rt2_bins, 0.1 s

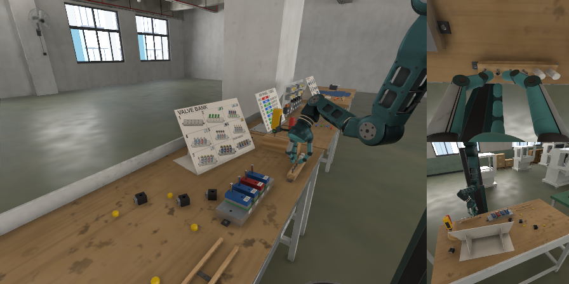R 355 -158 77, 0 0 -100, -53 -85 0, 19, tips 0 -18 152, 15 9 153, -15 9 152. Base. Camera 224 733 493, 49 -79 -38, -85 -53 1

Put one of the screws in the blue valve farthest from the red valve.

0 128 128 126 128 128 128 221 128 128 128 128 128 128 128 128 128 128 128 128
